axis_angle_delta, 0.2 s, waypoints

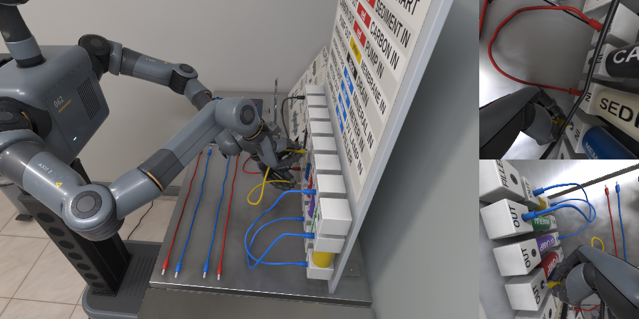R 735 -54 274, 79 54 -29, -14 -30 -94, 4, tips 15 36 123, 24 56 125, 6 57 126, -13 47 120. L 744 28 75, 83 -45 -34, 18 -36 91, 1, tips 13 -39 123, 25 -59 126, 6 -55 125, -13 -48 121. Base. Camera 664 -667 791, -10 74 -67, 99 10 -3

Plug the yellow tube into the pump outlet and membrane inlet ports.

right position: 0.0 0.0 0.0; rotation: 0.89 0.44 0.09 0.1; gripper: 0.0; thumb: 0.4 2.0 -0.7; index: -0.1 -1.2 -0.5; middle: 0.0 -0.9 -0.4; ring: 0.0 0.0 0.0
left position: 0.6 0.0 0.0; rotation: 0.62 -0.69 -0.36 0.2; gripper: 0.0; thumb: 0.7 -2.9 -1.3; index: -0.2 2.4 -1.0; middle: 0.0 1.0 -0.5; ring: 0.0 0.0 0.0
